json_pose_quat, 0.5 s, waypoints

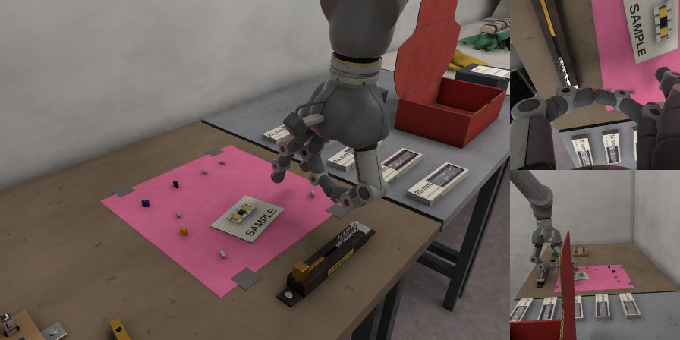R 504 112 59, 5 -2 -100, 93 -36 5, 0, tips 0 -13 157, 30 94 176, 0 9 159, -30 96 176. Base. Camera 316 577 379, 50 -71 -49, -82 -58 0
{"arm": {"position": [0.504, 0.112, 0.059], "rotation": [0.022, 0.824, 0.566, 0.017], "gripper": 0.000, "thumb": [0.000, -0.013, 0.157], "index": [0.030, 0.094, 0.176], "middle": [0.000, 0.009, 0.159], "ring": [-0.030, 0.096, 0.176]}, "base": [0.000, 0.000, 0.000]}

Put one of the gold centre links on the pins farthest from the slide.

{"arm": {"position": [0.463, 0.130, 0.049], "rotation": [0.018, 0.760, 0.649, 0.013], "thumb": [0.000, -0.001, 0.150], "index": [0.030, 0.095, 0.176], "middle": [0.000, -0.010, 0.147], "ring": [-0.030, 0.095, 0.176]}}
